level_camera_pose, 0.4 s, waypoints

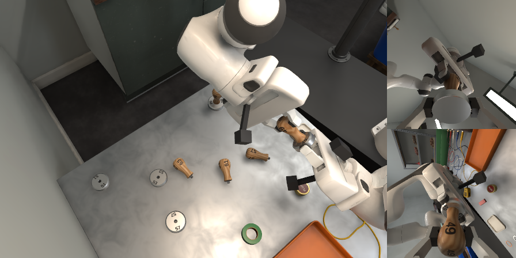R 194 513 291, 76 43 -48, -37 90 23, 34. L 237 541 261, -76 -44 48, -21 -53 -82, 48. Camera 796, 0 88 48, 100 0 0
R548628323576543452463590523034 L559635315424456548479447418048

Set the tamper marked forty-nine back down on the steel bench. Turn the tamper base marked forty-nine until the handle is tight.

R548628323576544452463590524000 L559635315424456548479447418076
